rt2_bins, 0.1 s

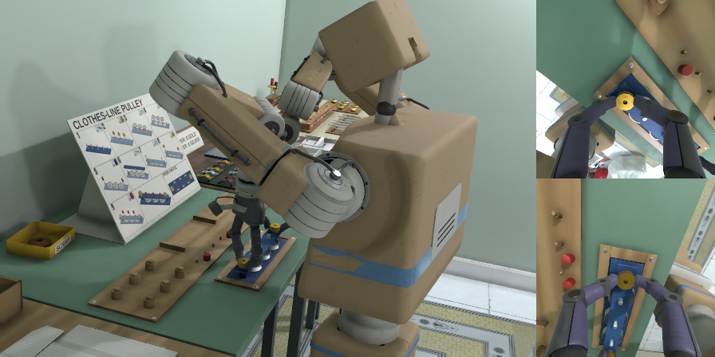R 297 -112 45, 0 0 -100, -94 -33 0, 19, tips 0 -18 144, 0 18 145. L 257 96 45, 0 0 -100, 86 -50 0, 19, tips 0 18 145, 0 -18 146. Base. Camera -325 1147 635, 44 -84 -32, -87 -49 9

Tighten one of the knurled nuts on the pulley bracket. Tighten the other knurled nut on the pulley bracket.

0 128 128 128 128 128 119 247 128 128 128 128 128 128 128 128 128 128 128 120 246 128 128 128 128 128 128 128 128 128
